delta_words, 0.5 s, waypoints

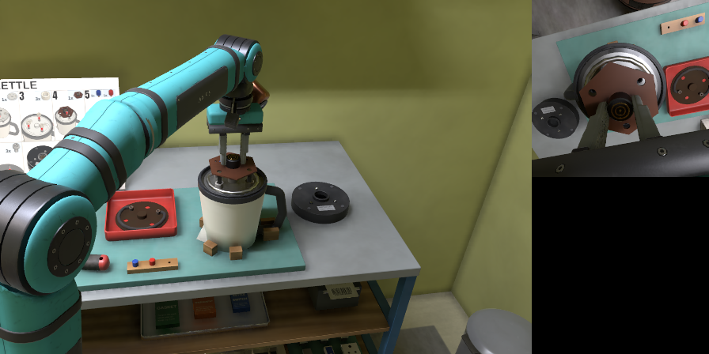R -33 573 954, 0 100 0, -98 0 -20, 32. Base. Camera 811, 4 54 84, 100 -7 0

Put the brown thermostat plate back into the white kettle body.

R down 24 tipaway 0 close 10 B500500500
